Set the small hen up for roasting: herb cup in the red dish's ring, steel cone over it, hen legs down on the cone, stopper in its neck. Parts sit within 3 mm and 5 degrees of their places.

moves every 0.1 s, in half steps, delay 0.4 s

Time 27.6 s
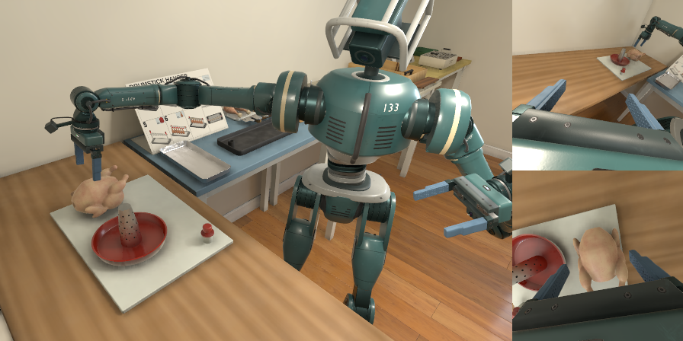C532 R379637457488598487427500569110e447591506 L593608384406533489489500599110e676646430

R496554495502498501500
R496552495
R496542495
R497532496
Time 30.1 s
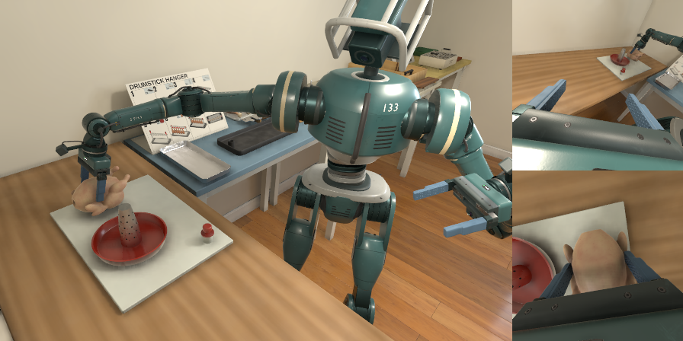C532 R378656455480596478426500567093e449600510 L593608384406533489489500599110e676646430

R505462503457500538500
R505462503458500539500
R505460503457500541500
R509450500459498537500
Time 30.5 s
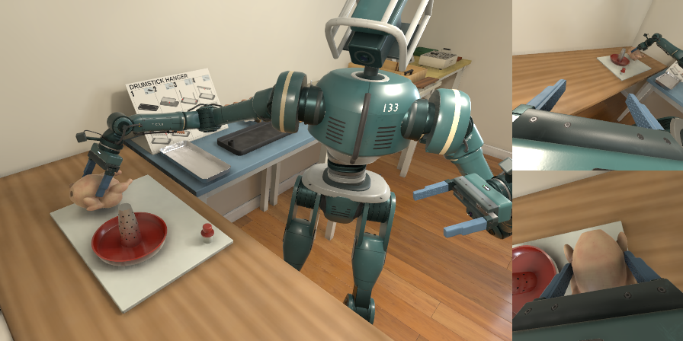C532 R378651455458578454427500568093e460619523 L593608384406533489489500599110e676646430

R513424493462496532500
R524406481467494527500
R545406463474494522500
R562418449480492516500
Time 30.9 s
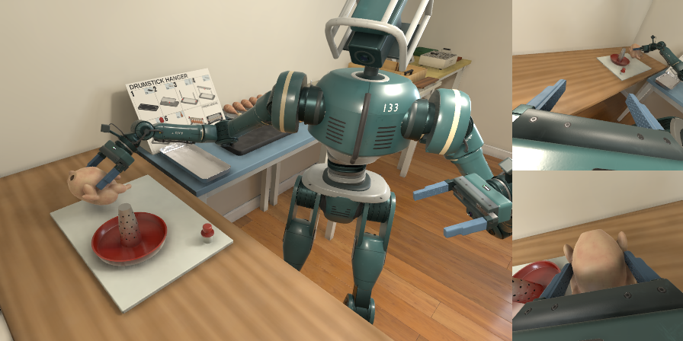C532 R379643456440545435427500568093e475635528 L593608384406533489489500599110e676646430

R569426440481492515500
R574438436481492515500
R580452432481490515500
R580466432482490515500
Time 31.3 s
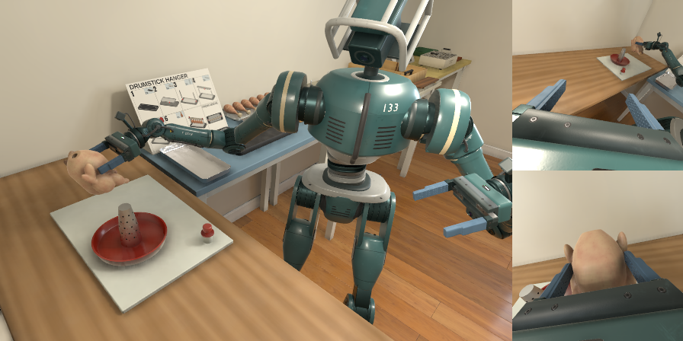C532 R384627453436521426424501565093e482642527 L593608384406533489489500599110e676646430

R577482435482492515500
R570492443483492514500
R561496451484492512500
R546496461487494511500
